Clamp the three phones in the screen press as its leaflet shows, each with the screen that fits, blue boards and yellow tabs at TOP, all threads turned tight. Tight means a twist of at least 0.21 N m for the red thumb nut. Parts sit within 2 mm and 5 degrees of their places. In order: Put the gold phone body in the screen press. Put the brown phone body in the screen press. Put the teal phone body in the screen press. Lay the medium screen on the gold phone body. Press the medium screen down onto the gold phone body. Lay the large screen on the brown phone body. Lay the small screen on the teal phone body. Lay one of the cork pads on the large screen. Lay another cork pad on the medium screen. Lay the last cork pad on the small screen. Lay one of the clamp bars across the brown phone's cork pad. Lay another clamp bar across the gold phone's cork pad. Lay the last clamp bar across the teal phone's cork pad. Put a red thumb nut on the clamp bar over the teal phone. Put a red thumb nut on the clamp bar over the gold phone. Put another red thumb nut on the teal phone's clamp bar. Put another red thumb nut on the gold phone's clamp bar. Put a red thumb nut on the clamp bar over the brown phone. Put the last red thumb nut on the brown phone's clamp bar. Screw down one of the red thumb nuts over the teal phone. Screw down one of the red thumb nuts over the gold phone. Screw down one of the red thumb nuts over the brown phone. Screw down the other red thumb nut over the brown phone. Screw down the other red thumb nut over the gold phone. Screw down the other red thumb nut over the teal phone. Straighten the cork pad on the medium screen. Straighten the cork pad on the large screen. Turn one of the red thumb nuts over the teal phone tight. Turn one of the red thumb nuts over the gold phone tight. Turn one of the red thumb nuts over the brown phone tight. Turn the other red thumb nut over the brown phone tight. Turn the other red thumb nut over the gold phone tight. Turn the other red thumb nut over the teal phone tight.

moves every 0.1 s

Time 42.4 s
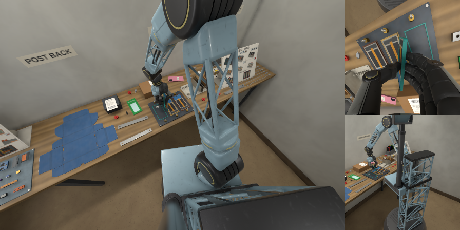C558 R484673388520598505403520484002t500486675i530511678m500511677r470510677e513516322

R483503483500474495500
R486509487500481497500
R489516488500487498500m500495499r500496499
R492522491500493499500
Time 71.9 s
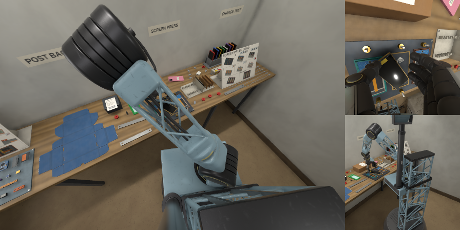C558 R486682403534591522583460539074t500430677i530527678m500527678r470526678e470534307

Rt500527502
Rt500534501
Rt500540499
Rt500548497
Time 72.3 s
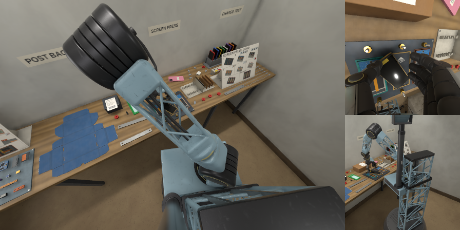C558 R485682402533592522583461539070t500434678i530527678m500527678r470526678e470534307

Rt500550494
Rt500555490
Rt500553487
Rt500523493
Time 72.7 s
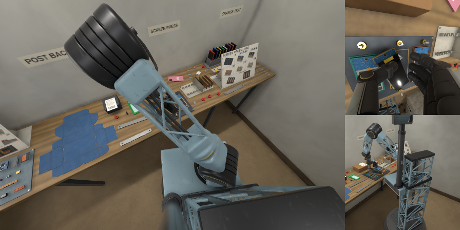C558 R488683401535591520582460541020t500484673i530527678m500527678r470526678e469534308

R498500499t500493502
R498500499t500482506
Rt500483505
hold
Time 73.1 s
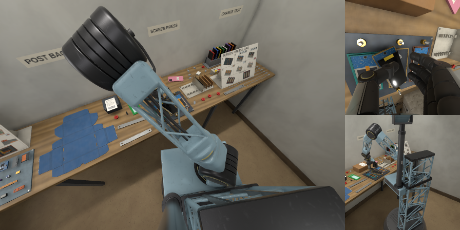C558 R488683401537591521579458544027t500476675i530527678m500527678r470526678e468535307

R500500500499499501500r500501500
R502499497497497503500t500495501i500503500m500502500r500503500
R503499495496495505500t500497500i500502500r500502500
R503500495496494506500t500495500i500505500m500505500r500505500
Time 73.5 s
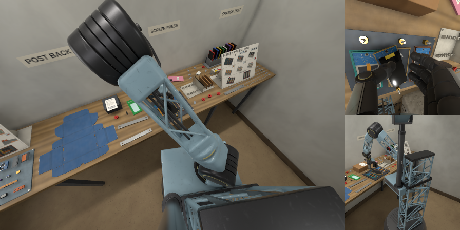C558 R488682400532593519579463549035t500470676i530528678m500528678r470528678e473532309

R504500494495494506500t500498500i500501500m500502500r500501500
R504500495495495506500t500495500i500504500m500504500r500504500
R503500495495495506500t500498500i500501500m500501500r500502500
R503500494495494506500t500495500i500505500m500504500r500505500
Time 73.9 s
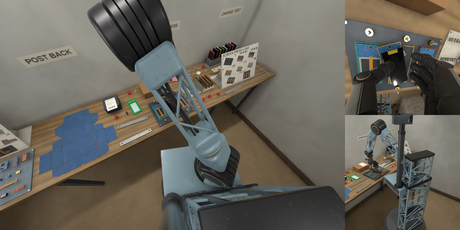C558 R489683397523596515577473558042t500466676i530532678m500532679r470532679e484526314

R503500494495494506500t500498500i500502500m500501500r500501500
R503499495495494506500t500495500i500504500m500504500r500504500
R503500495495495506500t500498500i500501500m500502500r500501500
R503500494495495507500t500495500i500504500m500505500r500505500
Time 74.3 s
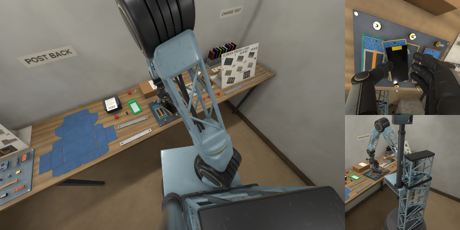C558 R490683395513599509573484566049t500462676i530535678m500535679r470535679e495522318

R503500494495494507500t500499500i500502500m500502500r500502500
R503500495495494506500t500496500i500505500m500504500r500505500
R503500495494494506500t500498500i500502500m500501500r500501500
R503500495494495506500t500495500i500504500m500505500r500504500
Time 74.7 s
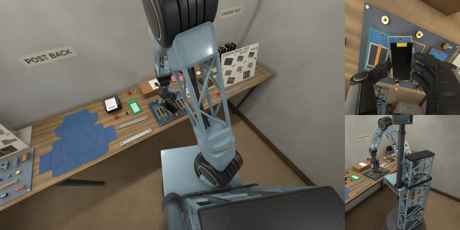C558 R491683392504600503568496573055t500460676i530539678m500538679r470539679e505520323

R503500496496496505500t500493500i500507500m500507500r500507500
R501500498498497503500t500491500i500508500m500509500r500509500
R500500499
Rt500496500
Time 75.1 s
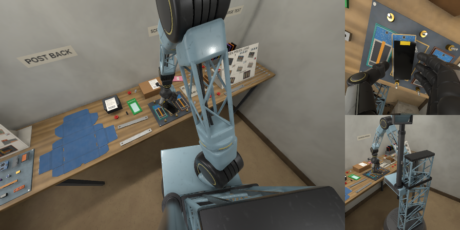C558 R491683391499600499565502576071t500452676i530546678m500546679r470546679e510519325

hold
Ri500501500
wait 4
R500508501
R500517501
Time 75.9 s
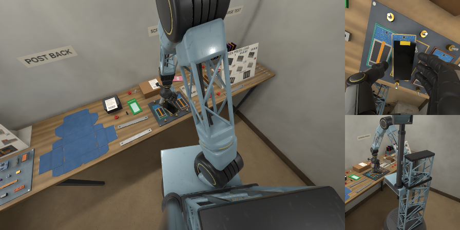C558 R491684391499600499565502576073t500451676i530547678m500547679r470548679e509520327

R500520502500501500500
R501517501
R500512500
R500509500t500502500i500498500m500498500r500498500
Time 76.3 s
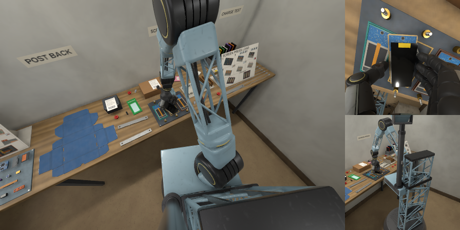C558 R491691391499600499566502575073t500451676i530547678m500547679r470548679e507524332

Rt500505500i500495500m500495500r500495500
Rt500509500i500491500m500491500r500491500
Rt500499500i500489500m500489500r500489500
Rt500501500i500501500m500500499r500500499
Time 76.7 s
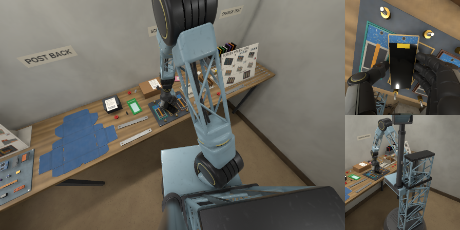C558 R491693391499600499566502575064t500453676i530541678m500540679r470540679e507525333

Rt500504499i500502499
Rr500504499
Rt500506500i500498500m500499500r500499500
hold
hold
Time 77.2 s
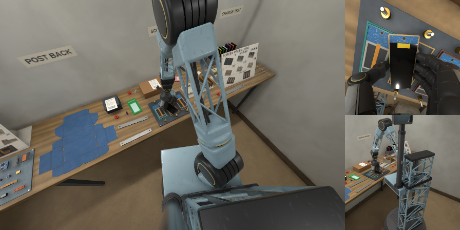C558 R491692391499600499566502575064t500454676i530542678m500541678r470541678e507524333

R501501500t500505499
hold
hold
R503501500500504500500m500499500
R505501501500507500500m500498500r500499500
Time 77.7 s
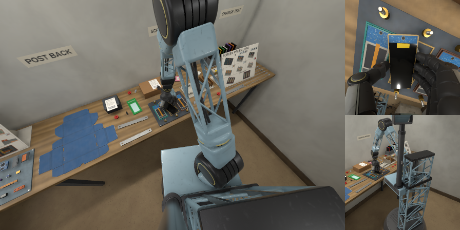C558 R492692391498600499569502573062t500455676i530541678m500541678r470541678e507524333

R506501501500509500500t500505500
R506501500500510499500i500498500r500498500
R507501500501510499500
R507502500501510499500
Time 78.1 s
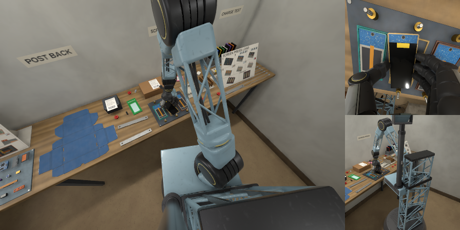C558 R494693392499600499577501564061t500456676i530541678m500540678r470540678e506524332

R506502500501510499500i500498500m500498500
R506502500500509499500
R505502500500507499500
R504502500500505499500
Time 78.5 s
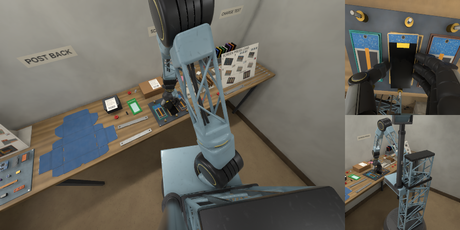C558 R497693392500600500585500552060t500456676i530540678m500540678r470540678e505524331

R503502500500504499500
R503502500500503499500
R502502500500502500500
R501501500t500505500i500498500r500498500
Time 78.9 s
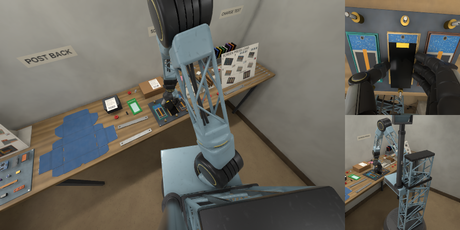C558 R498693392500600500587500549060t500456676i530540678m500539678r470540678e504525331

hold
hold
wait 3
R501502499
R501502498500501500500
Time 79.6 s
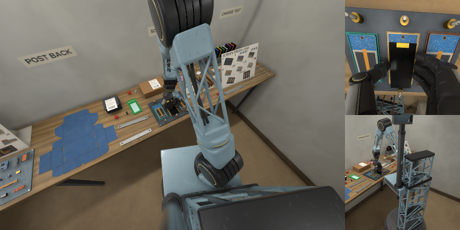C558 R498693392500600500587500549059t500457676i530540678m500539678r470539678e505524331

R501501498
R501502498500501499500
Rt500504499i500497499m500497499r500497499
R501501499t500504499
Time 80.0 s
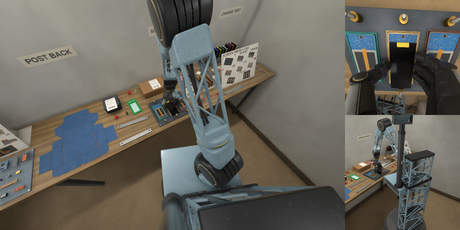C558 R498693391501600500588499547057t500459676i530539678m500539678r470539678e504524331

Rm500497500
Ri500499500r500497500
Rm500499500
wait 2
R499501501
